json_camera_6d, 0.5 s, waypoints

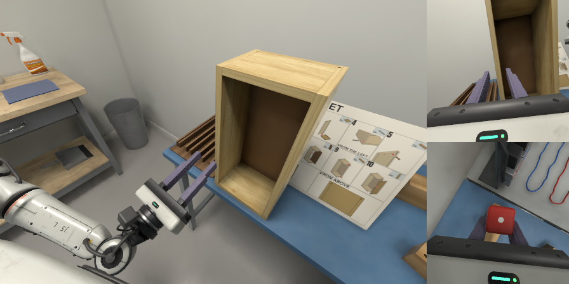R 738 120 412, 39 73 56, -31 68 -66, 42. L -24 52 439, 63 -64 44, 77 44 -47, 44. Base. Camera 504, 0 -74 -68
{"right": {"position": [0.738, 0.120, 0.412], "rotation": [0.866, -0.082, -0.493, -0.314, 0.679, -0.664], "gripper": 0.042}, "left": {"position": [-0.024, 0.052, 0.439], "rotation": [-0.112, -0.633, -0.766, 0.766, 0.436, -0.473], "gripper": 0.044}, "base": [0.000, 0.000, 0.000]}

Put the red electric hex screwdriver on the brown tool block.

{"right": {"position": [0.738, 0.124, 0.416], "rotation": [0.866, -0.080, -0.494, -0.314, 0.682, -0.661], "gripper": 0.032}, "left": {"position": [-0.024, 0.052, 0.440], "rotation": [-0.112, -0.633, -0.766, 0.766, 0.436, -0.472], "gripper": 0.044}, "base": [0.000, 0.000, 0.000]}
